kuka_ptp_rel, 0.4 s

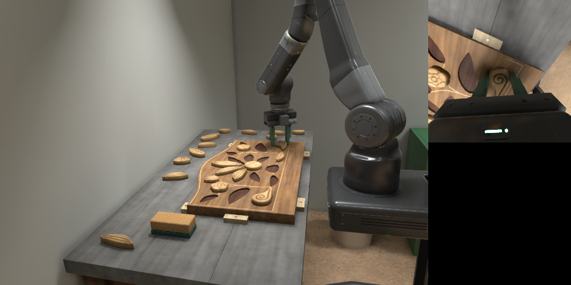R joints 33 33 109 0 38 29, 338 -259 840, 0 0 -100, -88 -47 0, 46. Torso joints 412. Base. Camera 213 954 1259, 29 -90 -32, -96 -28 -7

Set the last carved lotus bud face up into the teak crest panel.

PTP_REL {A1 -0.12, A2 -0.41, A3 -0.04, A4 0.00, A5 0.45, A6 0.12}
GRIP(61.3)
